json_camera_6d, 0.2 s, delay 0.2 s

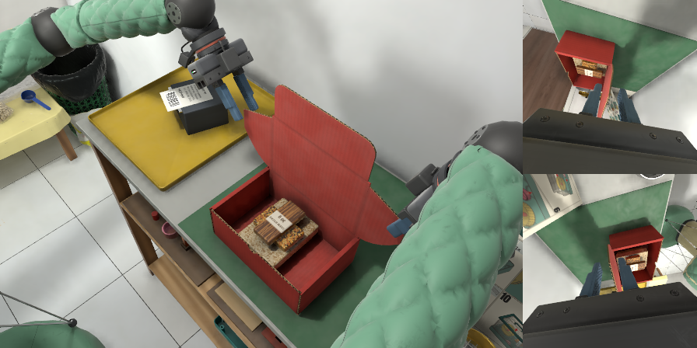R 217 72 642, -23 41 88, -73 53 -44, 30. L -33 -125 816, 45 84 29, 72 -54 44, 30. Base. Camera 750, -1 -64 -77
{"right": {"position": [0.217, 0.072, 0.642], "rotation": [0.648, 0.741, -0.178, -0.727, 0.530, -0.437], "gripper": 0.030}, "left": {"position": [-0.033, -0.125, 0.816], "rotation": [-0.523, -0.011, 0.852, 0.723, -0.536, 0.436], "gripper": 0.030}, "base": [0.000, 0.000, 0.000]}

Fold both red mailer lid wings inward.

{"right": {"position": [0.211, 0.084, 0.666], "rotation": [0.647, 0.741, -0.177, -0.727, 0.530, -0.437], "gripper": 0.030}, "left": {"position": [-0.022, -0.103, 0.824], "rotation": [-0.522, -0.011, 0.853, 0.723, -0.536, 0.436], "gripper": 0.030}, "base": [0.000, 0.000, 0.000]}
